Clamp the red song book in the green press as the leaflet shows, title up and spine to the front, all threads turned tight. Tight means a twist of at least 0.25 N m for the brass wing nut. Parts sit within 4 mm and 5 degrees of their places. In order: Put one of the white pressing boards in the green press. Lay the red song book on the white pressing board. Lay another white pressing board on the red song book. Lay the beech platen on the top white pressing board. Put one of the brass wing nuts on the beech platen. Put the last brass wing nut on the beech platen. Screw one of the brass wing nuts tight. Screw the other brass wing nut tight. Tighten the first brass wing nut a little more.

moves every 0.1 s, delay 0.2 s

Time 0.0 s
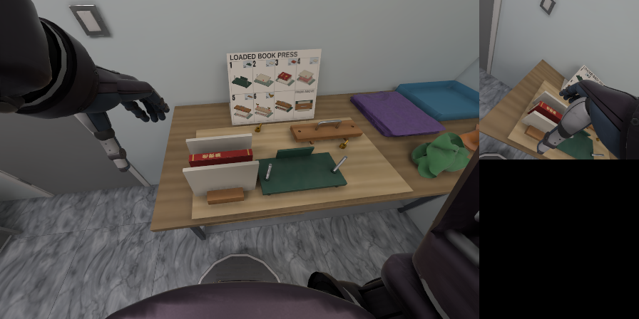C553 R461543292500600500498500600081t513490603i518589604m503590605r489590602l476588586e528480266

hold
B497502498
B490508491
B480517483
B471526475
B462533468
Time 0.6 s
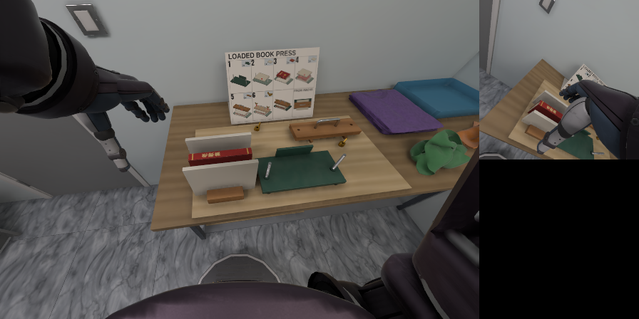C553 R461543292500600500498500600081t513490603i518589604m503590605r489590602l476588586e528480266

B457538463
B453542459
B453543458
B453542459
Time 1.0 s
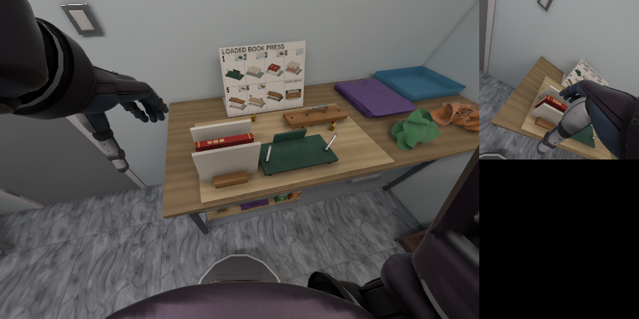C553 R461542292500600500498500600081t513490603i518589604m503590605r489590602l476588586e529480269

B456539462
B460535466
R500500501 B468528472
B477520480
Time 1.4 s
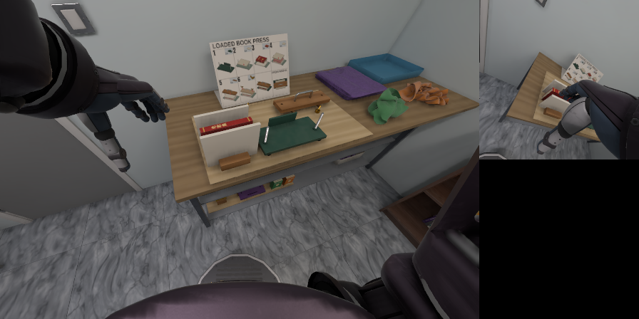C553 R461543292500600500498500600081t513490603i518589604m503590605r489590602l476588586e529480269

B486512488
hold
hold
hold
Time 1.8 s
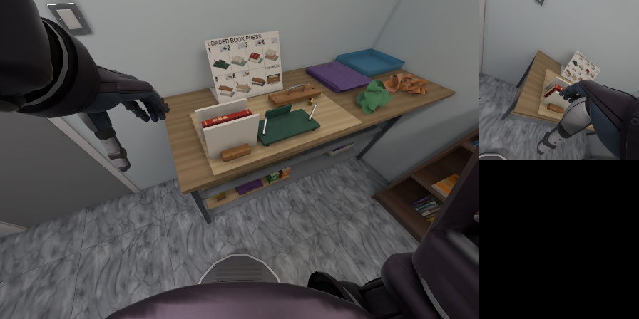C553 R461543292500600500498500600081t513490603i518589604m503590605r489590602l476588586e529481267

hold
hold
hold
hold
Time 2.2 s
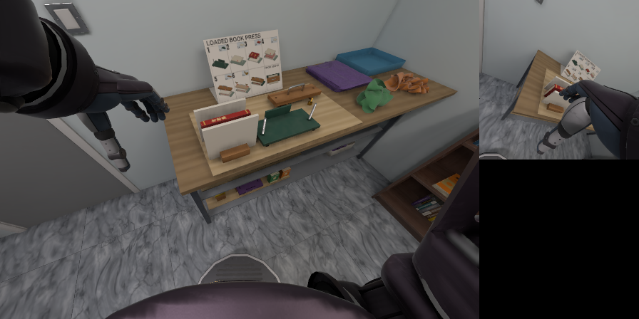C553 R461543292500600500498500600081t513490603i518589604m503590605r489590602l476588586e528480266

Ri501500500r500487501l500496502
Ri502500500m501500500r500463494l502476506
Rm502500500r502448471l505451493
Rr502459456l506451469
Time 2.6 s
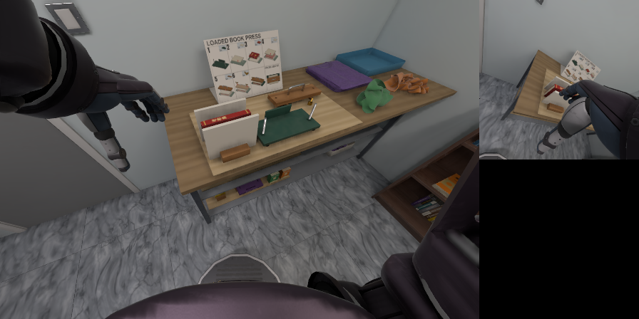C553 R461542292500600500498500600081t513490603i519589604m504590605r489574603l477580589e528480266

Rr502483464l504472462
Rr501497483l501493472
hold
Rt500503501i500496501m500496500r500500496l500500495
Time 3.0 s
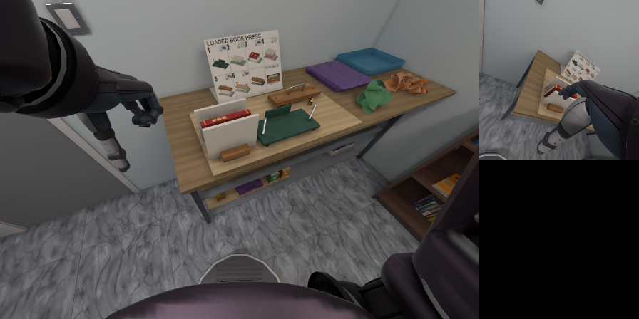C553 R461542292500600500498500600081t513490603i520589604m505590605r491534560l482532558e528480266

R502503505500499500500t500512501i500485501m500488500e503503508
R505506512500498500500m500488500e507505515
R511511524500496500500t500512500i500489500m500488500e513508521
R516515535500495500500t500511500i500489500m500488500e518510523
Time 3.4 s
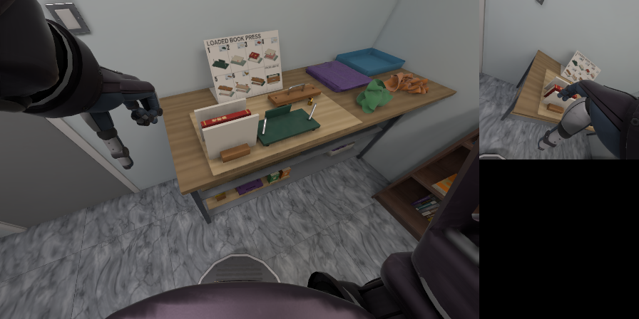C553 R462543293500600500497500600071t513497605i520579606m505582605r492534556l482532550e528481267

R520519542500493500500t500513500i500489500m500488500
R521521545500493500500t500513500i500489500m500488500e526519533
R522522546500492500500t500507499i500498499m500497499
R522522547500492500500t500500499i500497500m500498500
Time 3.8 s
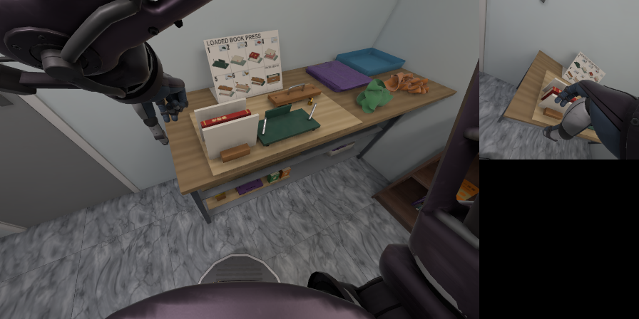C553 R468549307500600500489500599042t513511605i520565606m505567605r492534556l482532550e535485276

R522522547501492500500t500501500i500498500m500499500
R521521546501493500500t501514497i499491498m500491498r500500498l501501499
R521521545501493500500t500502501i500498500m500499500r500499500l501500500
R521521545500493500500t501513498i500494499m500493499r500500499l500500499e519524518
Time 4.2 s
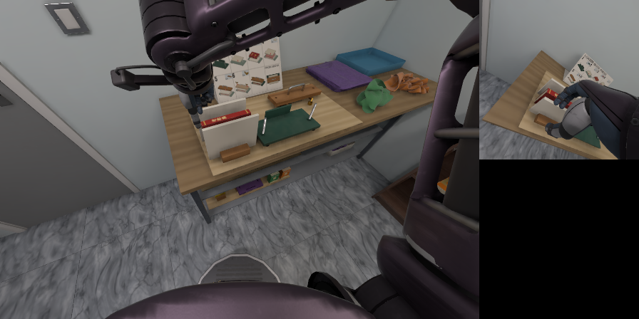C553 R477558325500600500478500598034t513516604i520561605m505563605r492534556l482532550e545494288

R521521546500492500500t499495501i501504501m500502501r500500501l500500501
R521521546501492500500
R520523542501493500500
R518525538501494500500
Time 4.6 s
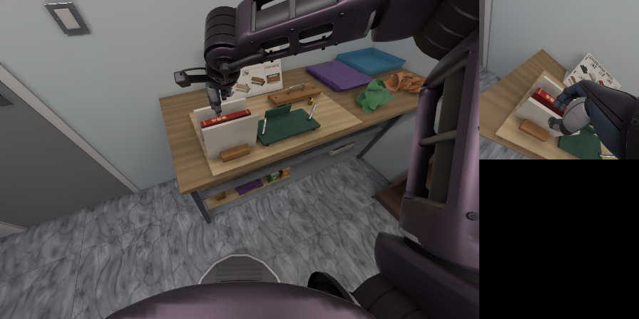C553 R486567346500600499467501594025t513521604i520559605m505559605r492534555l482533550e555507298

R513529529501495500500
R507531518
R503528508
R500522502
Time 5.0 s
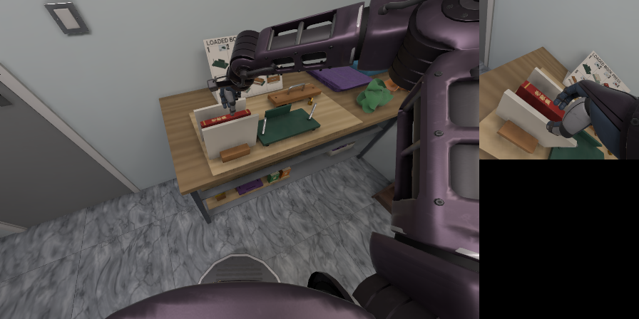C553 R492577357500600500461500592030t512518604i520560605m505561605r492534556l482533550e558515302

R499512499500500500500
hold
hold
hold
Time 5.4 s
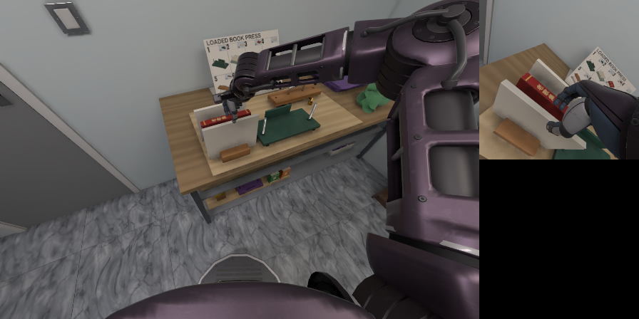C553 R493585359500600500460500592030t512518604i520560605m505561605r492534556l482533550e558520305

hold
hold
R498499498
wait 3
R499503499500499499500t500505500i500495500m500495500e497498500
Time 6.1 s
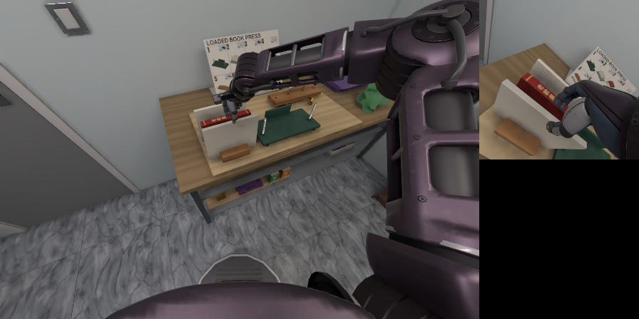C553 R492585359500600500460500592030t512518604i520560605m505561605r492534556l482533550e558520305

R498509499
R498516499i500495500m500495500
R498521499t500504500i500495500m500495500
R499519499i500495500m500495500
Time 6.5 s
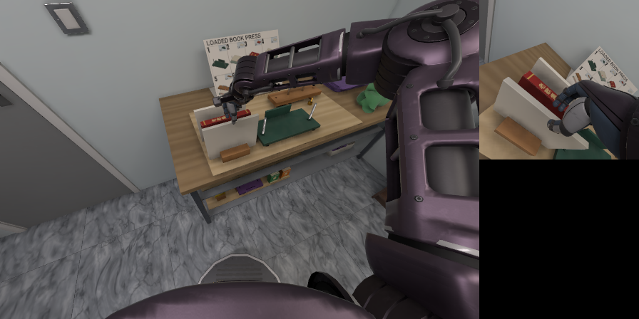C553 R492588359500600500460500592021t512522604i520556605m505556605r492534556l482533550e557521306

R499514499t500503500i500495500m500495500
R499507498t500503500i500495500m500495500
Rt500504500i500495500m500495500
R499500499t500504500i500494500m500495500
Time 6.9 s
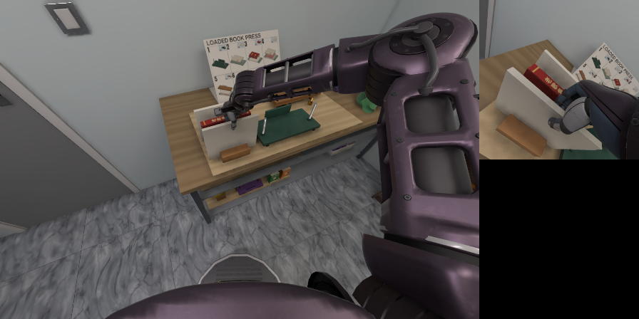C553 R492594359501600500460501592013t512525604i520551605m505551605r492534556l482533550e556524307

Rt501503499i499498499m500498499
Rt502514495i498494497m500495497r500500498l500500498
Rt503524490i497490495m499491494
Rt503526489i498488495m499489494r500500497l501500498
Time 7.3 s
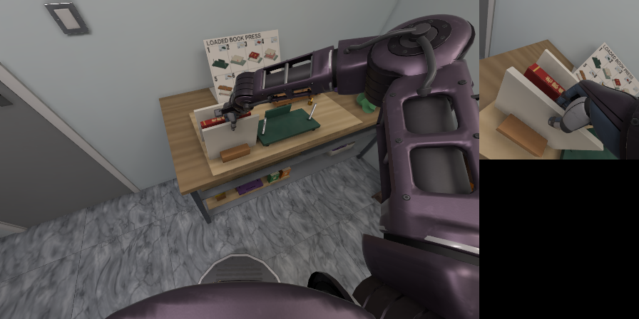C553 R492594359500600500460500592009t513526605i520547606m505548605r492534556l482533550e556524307

R499496499i498487495m499488494l501501498
R499489499r500500498
R500477499r500500498l500500498
R501464499501500500500r500500498l500500498
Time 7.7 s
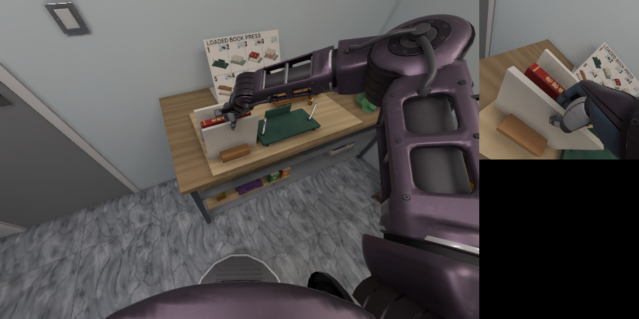C553 R492594359501600500460501592006t513528604i521547605m505548605r492534553l483533547e556524307

R506454499502500500500
R514450500502500501500r500500498l500500498
R524452501503500502500e524481482
R532456503505500502500
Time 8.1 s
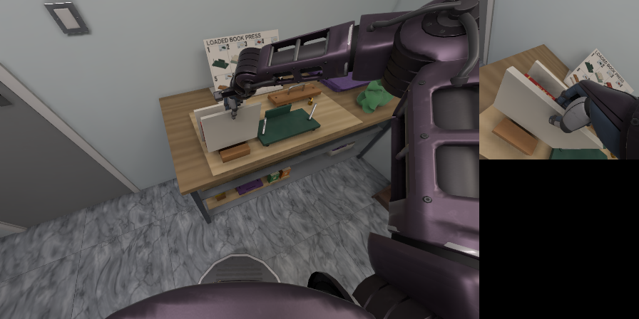C553 R494580359500600501460499592006t513528604i521547605m505547605r492534551l482534545e559519304

R541465506507500503500r500501498l500501499
R547477510509500504500
R553488514511500504500
R555494516512500504500e542515480
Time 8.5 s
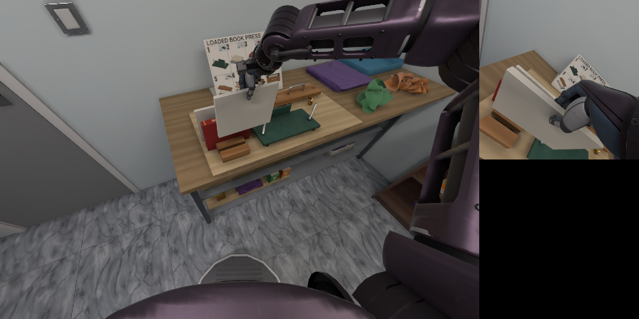C553 R508565361496600508460491591006t513528604i521547605m505547605r492534548l482534544e570513297

R555498516512500505500e539518480
R555498516513500506500r500501499l500501499e537521479
R553501515514500506500
R550503514515500506500
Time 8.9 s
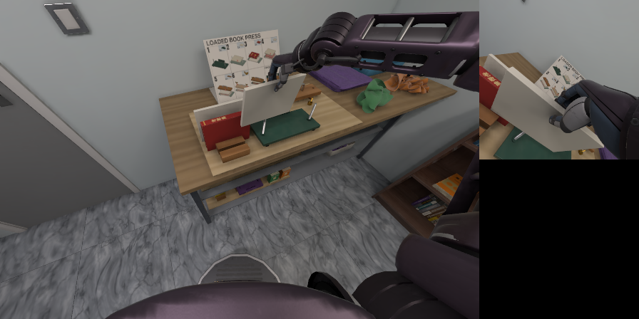C553 R532563369488596526461471588006t513528604i521547605m505548605r492535548l482535543e590521287

R545506513517500507500
R541507512519500508500
R534512509519500508500
R526517506519500508500
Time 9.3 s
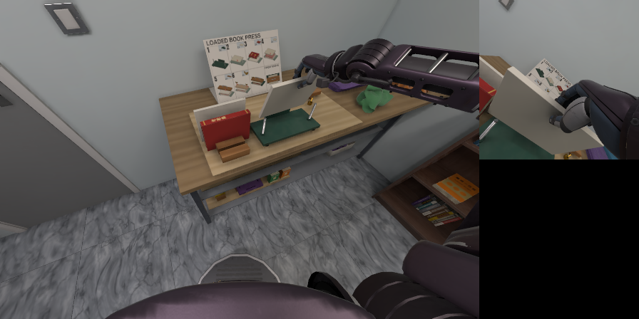C553 R550565376480586547465449579006t513529604i521547605m505548605r492536547l482535542e601532280

R516520502517500507500
R509520499515500506500
R503518498514500505500
R501518497513500505500
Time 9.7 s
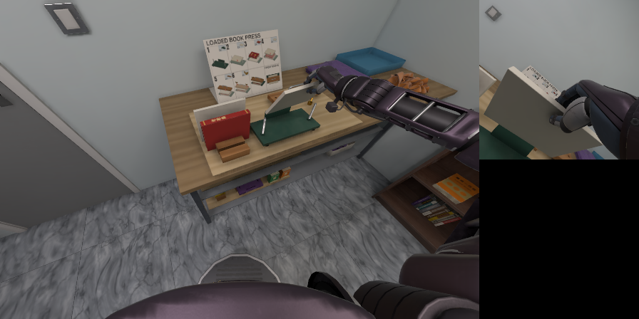C553 R557571378472573563470432567006t512529604i521547606m505548606r492536547l482535542e605547277

R501520497513500506500
R501522497514500506500t503523490i496486494r499501500
R502525497515501507500
R502527497516501507500
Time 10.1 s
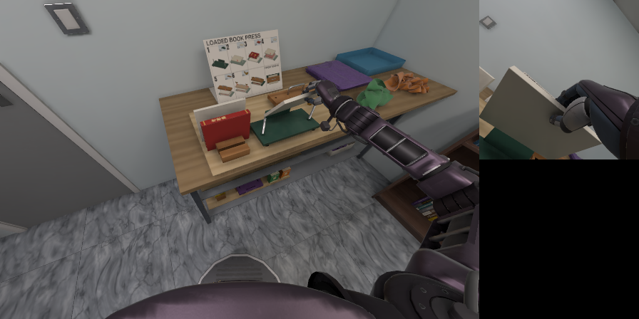C553 R558580378466557575476418552006t512529604i520548606m505548606r492536547l482535542e603576272

R502527497516501507500m499487492
R501521497513501506500
R500513498509501504500
hold
